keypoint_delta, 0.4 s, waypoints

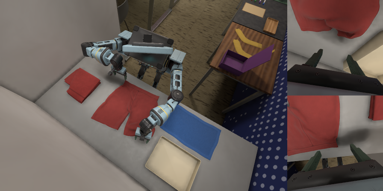R -164 939 622, 0 100 1, -90 -1 44, 93. L 23 1023 112, -13 94 -32, 96 3 -29, 77. Base. Camera 1907, 3 90 43, 100 -4 0

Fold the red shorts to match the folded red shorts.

R500500500 L496513493483493479496498510 B500500500
